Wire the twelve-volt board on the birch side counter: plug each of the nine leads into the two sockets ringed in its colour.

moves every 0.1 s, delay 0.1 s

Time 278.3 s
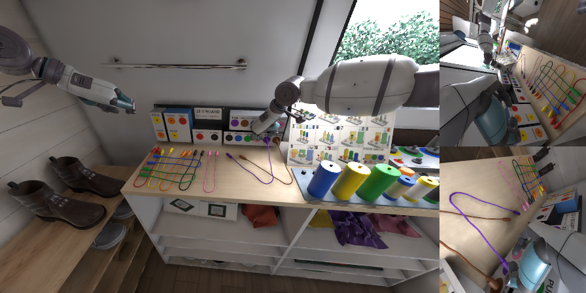C535 R556591399537582544408538507011t525536633i526580635m509554587e632512295 L417552374506577564400500509014t524466633i526417635m509446593e335536251 E500535

Rm500501504
hold
Rm500500502
hold
R499500500
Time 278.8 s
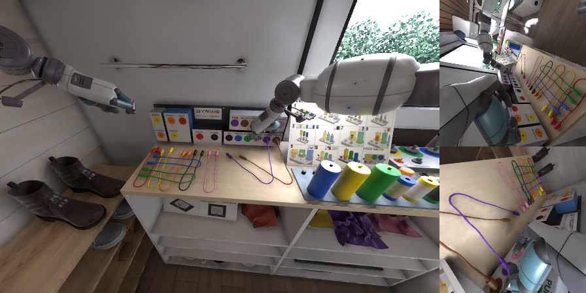C535 R555591398537582543408538507014t524534633i526582635m509554593e632512295 L417552374506577564400500509014t524466633i526417635m509446593e335536251 E500535

R493502501500500502500
R485503502500500503500e494499505
R474507503500500505500e490501509
R464508504501500507500e488506512
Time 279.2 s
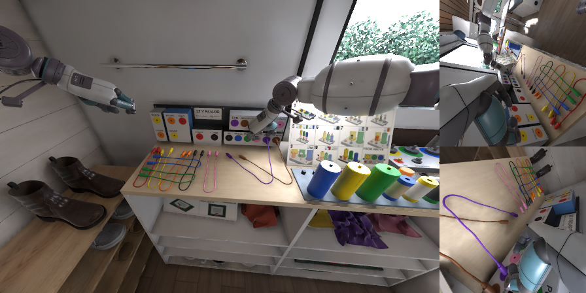C535 R551592399535583543407535507013t524534633i526582635m509554593e630512296 L417552374506577564400500509014t524466633i526417635m509446593e335536251 E500535

R457512504501500509500e484510516
R454511505502500509500e483510516
R452512505502500510500e483512516
R451512505502500510500e483512515
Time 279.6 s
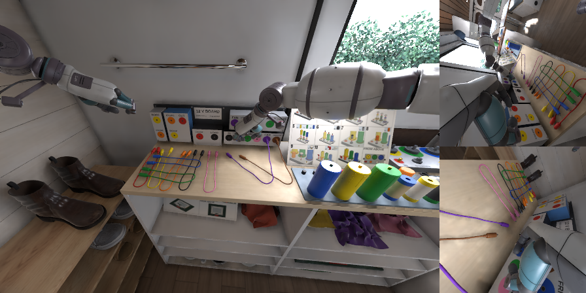C535 R533596401525586544403524508014t524534633i526582635m509554593e624515302 L417552374506577564400500509014t524466633i526417635m509446593e335536251 E500535

R451512505502500510500e481513516
R452513504502500510500e481513516
R456510505502500510500e481511514
R461509504502499508500
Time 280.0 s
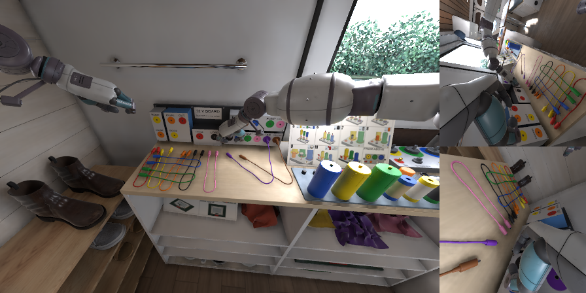C535 R513601403513588546401511509014t524534633i526582635m509554593e616520308 L417552374506577564400500509014t524466633i526417635m509446593e335536251 E500535

R470508503502499506500
R478506502502500505500
R485504501501500504500
R489503501501500503500
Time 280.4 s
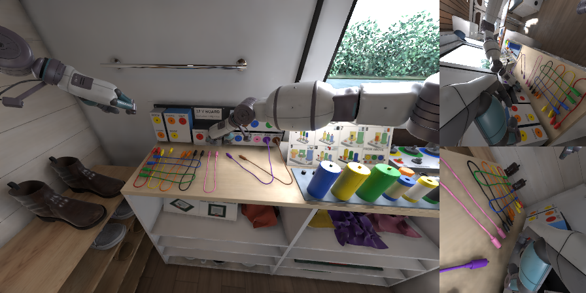C535 R501604405506588548400502509014t524534633i526582635m509554593e610524313 L417552374506577564400500509014t524466633i526417635m509446593e335536251 E500535

R494502501
hold
hold
hold
R499507501e498501501
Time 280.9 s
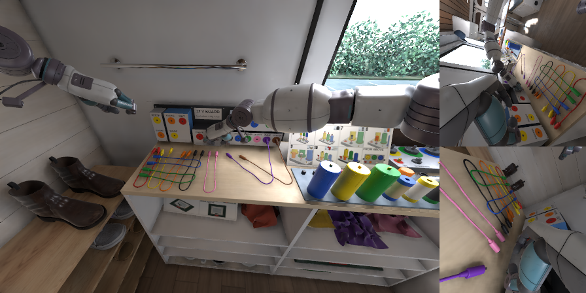C535 R499605405505587548400501508014t524534633i526582635m509554593e609525314 L417552374506577564400500509014t524466633i526417635m509446593e335536251 E500535

R497514502500500501500e496506503
R496518502e496508503
R497517500e498509502
R498510494e502502499
